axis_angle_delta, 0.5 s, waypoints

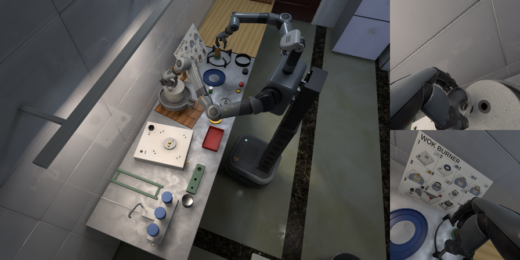R 605 -300 1073, -15 2 -99, 98 -10 -16, 35, tips 17 21 123, 26 73 125, 6 73 125, -13 40 67. L 710 270 1118, -1 0 -100, -91 -42 1, 61, tips 17 -7 124, 27 -85 125, 6 -85 125, -13 -42 57. Base. Camera 2 1141 2293, 27 -46 -85, -86 -51 0

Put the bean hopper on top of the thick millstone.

right position: 0.0 0.0 0.0; gripper: 3.6; thumb: -0.1 0.0 0.0; index: 0.0 0.0 0.0; ring: 0.0 0.0 -0.1
left position: 0.1 0.0 -0.9; rotation: -0.66 -0.75 0.03 1.5; gripper: 4.6; thumb: 0.1 -1.3 0.0; index: -0.1 0.7 0.0; middle: 0.0 0.5 0.0; ring: 0.0 0.1 0.0
base: 0.0 0.0 0.0
